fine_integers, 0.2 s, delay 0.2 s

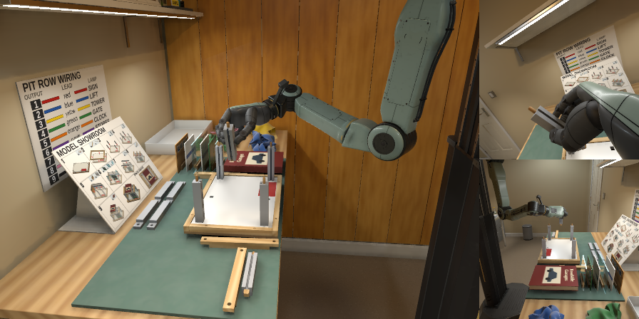R 544 -17 284, 16 86 -48, 99 -12 11, 18, tips 19 36 148, 30 74 150, 8 74 149, -13 52 68. Base. Camera 329 914 581, 19 -92 -36, -98 -19 -3
54391,-1652,28391,-16608,-15623,-10936,1840,1912,3647,14818,3037,7370,14956,786,7425,14893,-1329,5186,6751,0,0,0

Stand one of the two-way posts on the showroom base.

48432,-6848,21885,-15000,-13567,-12063,361,2173,6240,13918,2896,6160,14513,729,6333,14456,-1328,5193,6752,-4,0,1
